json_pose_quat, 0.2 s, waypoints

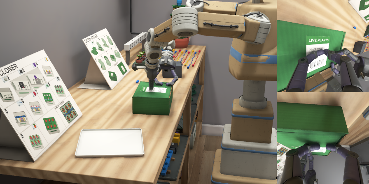R 413 68 878, -4 62 -78, -99 -11 -3, 13, tips 0 -15 129, 0 15 130. L 464 136 898, 16 -56 -82, 23 -78 58, 0, tips 0 9 144, 0 -4 144. Base. Camera 88 1856 1409, 23 -93 -29, -97 -24 0
{"right": {"position": [0.413, 0.068, 0.878], "rotation": [0.231, -0.706, 0.626, 0.236], "gripper": 0.013, "thumb": [0.000, -0.015, 0.129], "index": [0.000, 0.015, 0.130]}, "left": {"position": [0.464, 0.136, 0.898], "rotation": [0.301, 0.943, 0.133, 0.041], "gripper": 0.000, "thumb": [0.000, 0.009, 0.144], "index": [0.000, -0.004, 0.144]}, "base": [0.000, 0.000, 0.000]}

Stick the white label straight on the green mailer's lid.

{"right": {"position": [0.413, 0.068, 0.872], "rotation": [0.229, -0.706, 0.627, 0.235], "gripper": 0.010, "thumb": [0.000, -0.013, 0.129], "index": [0.000, 0.012, 0.129]}, "left": {"position": [0.462, 0.136, 0.888], "rotation": [0.301, 0.943, 0.133, 0.039], "thumb": [0.000, 0.010, 0.144]}}
